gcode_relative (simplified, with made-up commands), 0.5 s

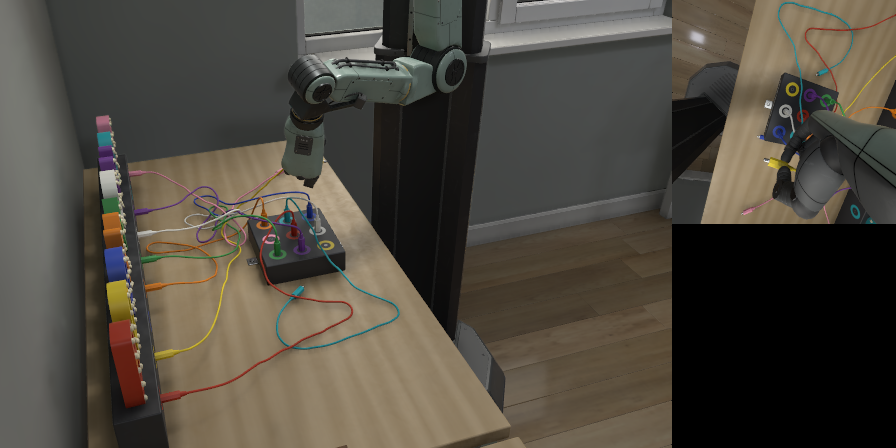R 196 -208 179, -79 -27 -55, 57 -2 -82, 0, tips 21 42 129, 25 67 132, 8 54 75, -14 52 67. Base. Camera 1432 187 840, -82 -22 -53, -26 97 -1

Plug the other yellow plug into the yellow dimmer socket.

G91 G1 X35.3 Y22.4 Z6.6 A-14.6 B-1.6 C-1.9 S0.0
M100 (thumb) 1.1 6.5 -3.7
M100 (index) 1.1 -4.9 -3.8
M100 (middle) 0.0 0.1 1.0
